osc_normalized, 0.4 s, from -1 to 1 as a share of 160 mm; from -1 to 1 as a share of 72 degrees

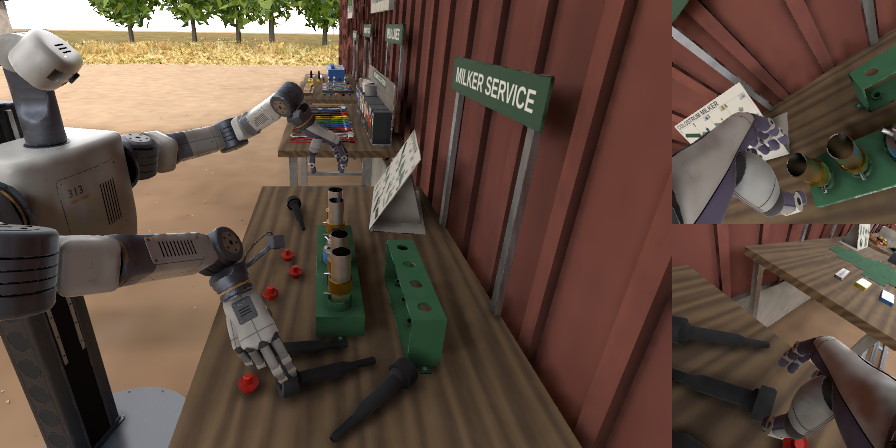R 577 -135 99, 28 20 -94, 57 -82 -1, 66, tips 15 6 125, 24 87 126, 6 87 126, -10 40 66, -22 39 59. L 521 440 268, 1 2 -100, -92 -40 -2, 64, tips 15 -7 124, 21 -87 125, 4 -86 125, -13 -87 122, -28 -88 109. Base. Camera 797 -680 641, -20 88 -43, 97 22 1

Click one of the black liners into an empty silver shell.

[0.013, 0.048, -0.126, 0.014, -0.025, 0.026, -0.37, 0.000, 0.000, 0.000, 0.000, 0.000, 0.000, 0.000, 0.000, 0.000, 0.000, 0.000, 0.000, 0.000, 0.000, 0.000, -0.164, -0.197, 0.344, -0.009, -0.002, -0.126, -0.34, 0.000, 0.000, 0.000, 0.000, 0.000, 0.000, 0.000, 0.000, 0.000, 0.000, 0.000, 0.000, 0.000, 0.000, 0.000, 0.000, 0.000, 0.000]
